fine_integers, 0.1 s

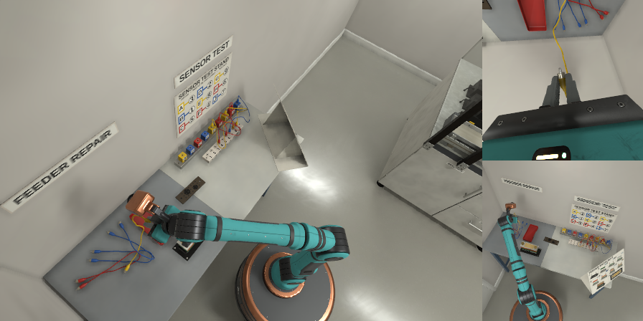R 627 413 387, 67 21 -71, -30 95 0, 13. Camera 302 538 1339, 22 -48 -85, -77 -62 15
62748,41276,38662,-3680,23410,1441,1306

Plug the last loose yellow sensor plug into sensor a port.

62958,41440,43996,-3359,21005,1911,0
